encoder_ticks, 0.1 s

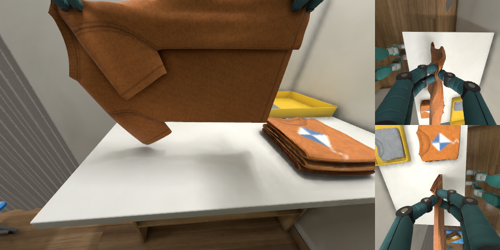R joints 108 66 -72 100 104 -95 -122, 474 -187 1133, 14 0 -99, -99 -1 -14, 0, tips 0 -6 143, 12 7 145, -12 7 145. L joints 119 68 -87 100 -70 87 57, 473 186 1134, 14 -1 -99, 99 1 14, 0, tips 0 8 143, 12 -8 145, -12 -10 146. Torso joints 480. Base. Head 0 30. Camera 199 0 1060, 87 0 -50, 0 -100 0
3280,2802,1227,3184,3232,970,659,0,0,-6,143,12,7,145,-12,7,145,3403,2818,1054,3188,1249,3035,2697,0,0,8,143,12,-8,145,-12,-10,146,480,0,0,2048,2048,2389

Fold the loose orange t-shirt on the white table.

3287,2818,1237,3213,3246,960,677,0,0,12,133,12,-8,138,-12,-7,138,3414,2835,1062,3218,1258,3043,2715,0,0,-12,132,12,7,138,-12,7,138,480,0,0,2048,2048,2390
